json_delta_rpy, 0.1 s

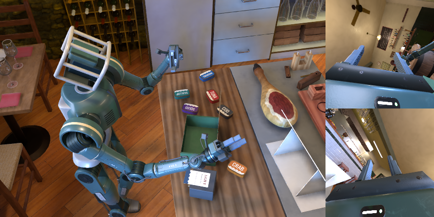R 712 -179 1274, 81 21 54, -46 -33 82, 44. L 397 203 1361, 6 -90 43, 4 -43 -90, 85. Base. Camera 591 -1075 2381, -14 68 -72, 99 14 -7

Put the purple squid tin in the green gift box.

{"right": {"position": {"x": 10.1, "y": 6.7, "z": -4.9}, "rotation": {"roll": 0.8, "pitch": 3.4, "yaw": -0.3}}, "left": {"position": {"x": 3.3, "y": 4.7, "z": -0.2}, "rotation": {"roll": -2.8, "pitch": 2.1, "yaw": 0.6}}}
